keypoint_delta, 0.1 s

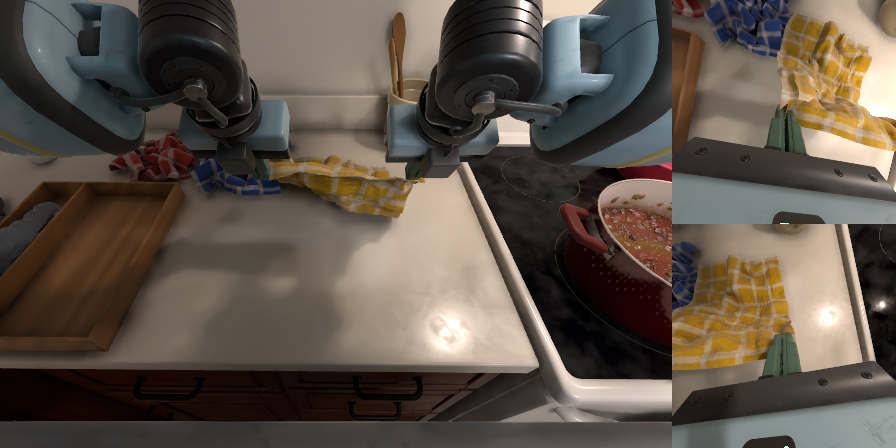R 114 264 336, 1 88 47, 100 -1 0, 1. L -109 264 336, 0 91 42, 100 1 -1, 2. Base. Head 0 49. Camera 1371, 0 75 66, 100 0 0

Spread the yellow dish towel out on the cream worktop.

R499472487506493513497493513 L500473486495492516504492516 B500500500
